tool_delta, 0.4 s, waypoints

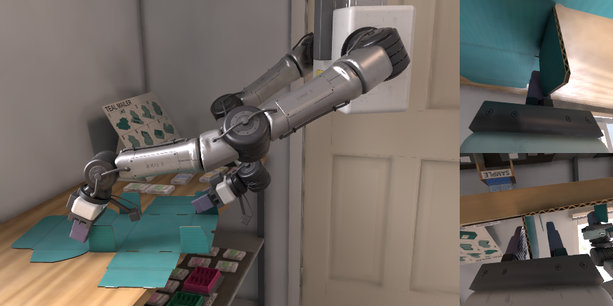R -94 444 1142, -88 47 7, -7 0 -100, 36. L -359 436 936, -43 90 3, -8 0 -100, 0. Base. Camera 483, -1 26 97, 100 2 0

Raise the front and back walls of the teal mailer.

R500499500500500500464 L500500500 B500500500
